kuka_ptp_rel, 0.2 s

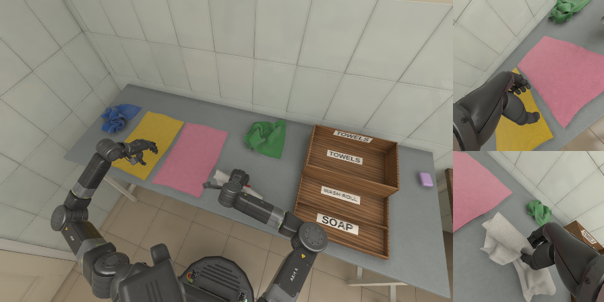R joints 84 22 -83 106 38 -87 80, 523 -5 78, 14 1 -99, 99 5 14, 9, tips 16 32 124, 21 58 126, 4 55 127, -13 52 121, -28 50 109. L joints 50 71 -22 102 76 -80 8, 485 418 153, 0 0 -100, -98 21 0, 59, tips 15 -10 125, 21 -84 125, 4 -84 125, -13 -85 122, -28 -87 109. Torso joints 254. Base. Camera 140 -170 1010, 48 24 -84, 35 -94 -7

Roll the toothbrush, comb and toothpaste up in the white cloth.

R: GRIP(0.0)
L: GRIP(59.6)
